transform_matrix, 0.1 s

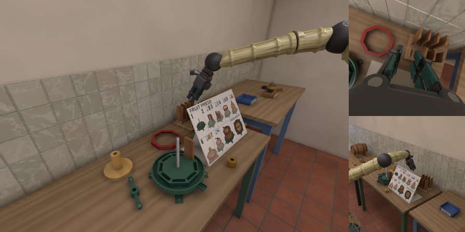R 918 -210 255, 48 9 -87, 17 -99 0, 30. Base. Camera 301 409 575, 71 -54 -45, -62 -78 -2
matrix: 0.862 0.169 0.477 0.918 0.146 -0.986 0.085 -0.210 0.485 -0.004 -0.875 0.255; gripper: 0.030
base: 0.000 0.000 0.000

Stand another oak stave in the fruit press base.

matrix: 0.859 0.170 0.482 0.949 0.147 -0.985 0.085 -0.244 0.490 -0.002 -0.872 0.224
